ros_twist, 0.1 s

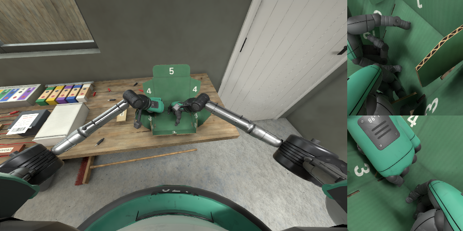R 478 13 17, -15 27 -95, 87 50 0, 51, tips 17 1 124, 14 91 125, 6 44 74, -10 40 66, -21 39 60. L 517 111 26, 49 24 -84, -15 97 19, 0, tips 16 -35 106, 20 -50 106, 7 -46 65, -10 -41 57, -22 -41 52. Base. Head 1 50. Camera 90 1 534, 62 1 -79, 2 -100 0

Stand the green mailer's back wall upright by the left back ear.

right_twist: {linear: {x: 0.000, y: 0.000, z: 0.000}, angular: {x: 0.00, y: 0.00, z: 0.00}}
right_gripper: {position: 0.036}
right_thumb: {thumb_x: 0.000, thumb_y: 0.000, thumb_z: 0.000}
right_index: {index_x: -0.003, index_y: 0.009, index_z: 0.003}
right_middle: {middle_x: 0.000, middle_y: 0.000, middle_z: 0.000}
right_ring: {ring_x: 0.000, ring_y: 0.000, ring_z: 0.000}
right_little: {little_x: 0.000, little_y: 0.000, little_z: 0.000}
left_twist: {linear: {x: -0.001, y: -0.001, z: -0.028}, angular: {x: 0.00, y: 0.00, z: 0.00}}
left_gripper: {position: 0.000}
left_thumb: {thumb_x: 0.000, thumb_y: 0.000, thumb_z: 0.000}
left_index: {index_x: -0.010, index_y: -0.007, index_z: 0.011}
left_middle: {middle_x: 0.000, middle_y: 0.000, middle_z: 0.000}
left_ring: {ring_x: 0.000, ring_y: 0.000, ring_z: 0.000}
left_little: {little_x: 0.000, little_y: 0.000, little_z: 0.000}
cmd_vel: {linear: {x: 0.000, y: 0.000}, angular: {z: 0.00}}
head: {pan: 0.00, tilt: 0.00}
